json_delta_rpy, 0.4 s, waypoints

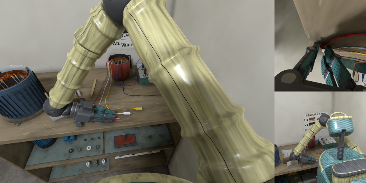R 524 76 31, 2 -89 -46, 100 3 -2, 18. Camera 133 -10 548, 73 -9 -68, -12 -99 0

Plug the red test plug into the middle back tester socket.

{"arm": {"position": {"x": 0.9, "y": -0.5, "z": 7.0}, "rotation": {"roll": 0.0, "pitch": -0.2, "yaw": -0.2}, "grip": 0.00}}
